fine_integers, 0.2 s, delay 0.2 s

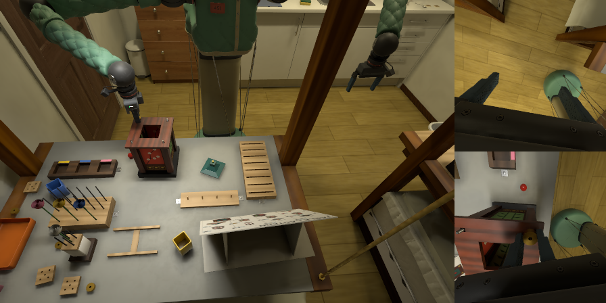R 539 -422 239, 0 0 -100, -98 -20 0, 24. L 478 598 284, 0 0 -100, 0 -100 0, 110. Base. Camera 1317 -161 937, -62 10 -78, 12 99 3
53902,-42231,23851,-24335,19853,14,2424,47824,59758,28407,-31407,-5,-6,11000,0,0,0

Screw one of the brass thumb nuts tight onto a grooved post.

54008,-42187,23750,-16151,26948,9,1042,47856,59775,28388,-31393,-6,-1,11000,-3,0,0
